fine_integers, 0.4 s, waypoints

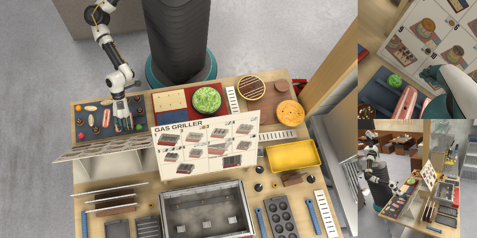R 384 -643 60, 3 -2 -100, 87 -50 4, 96, tips 15 -18 120, 21 112 121, 4 112 122, -13 113 118, -28 110 99. Base. Camera 1029 -799 1538, -30 22 -93, 63 78 -2
38361,-64349,5958,26904,15620,302,9600,1533,-1770,11971,2099,11156,12080,405,11218,12241,-1258,11254,11815,-2815,10951,9858,0,0,0

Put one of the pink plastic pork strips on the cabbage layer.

38524,-64473,1957,26873,15613,233,9600,1537,-1834,11906,2097,11115,12097,407,11159,12179,-1259,11243,11821,-2819,11004,9855,-3,-20,2
